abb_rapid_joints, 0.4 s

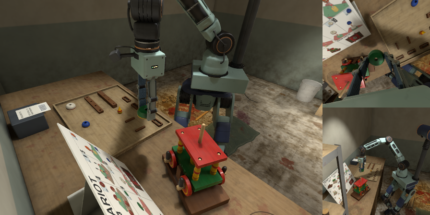R joints -106 -45 -111 92 -44 73 57, 481 -255 214, 1 -1 -100, -82 -58 -1, 57. Torso joints 349. Base. Camera 935 -157 535, -82 -9 -56, -14 99 4
MoveAbsJ [-106.3,-44.9,-111.5,92.3,-43.7,72.6,57.0], vmax, fine, tool0;
g_MoveTo 56.8;
Set_torso [348.6];
Set_base [0.0,0.0,0.0];

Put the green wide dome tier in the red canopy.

MoveAbsJ [-116.7,-41.5,-110.6,89.3,-40.0,76.0,69.0], vmax, fine, tool0;
g_MoveTo 46.4;
